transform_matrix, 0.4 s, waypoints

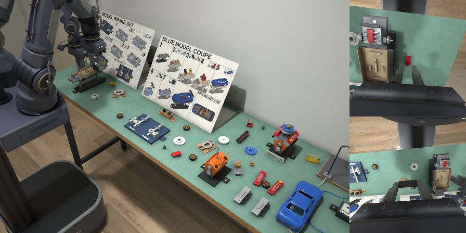R 350 -143 178, 0 0 -100, 0 100 0, 52. L 391 75 67, 0 0 -100, -1 100 0, 22. Base. Camera -285 -1182 807, 58 53 -62, 67 -74 1
right matrix: -1.000 -0.002 -0.002 0.350 -0.002 1.000 -0.001 -0.143 0.002 -0.001 -1.000 0.178; gripper: 0.052
left matrix: -1.000 -0.014 -0.001 0.391 -0.014 1.000 0.002 0.075 0.001 0.002 -1.000 0.067; gripper: 0.022
base: 0.000 0.000 0.000

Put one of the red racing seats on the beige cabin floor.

right matrix: -1.000 -0.002 -0.003 0.350 -0.002 1.000 -0.001 -0.143 0.003 -0.001 -1.000 0.177; gripper: 0.041
left matrix: -1.000 -0.028 0.001 0.391 -0.028 1.000 0.001 0.075 -0.001 0.001 -1.000 0.038
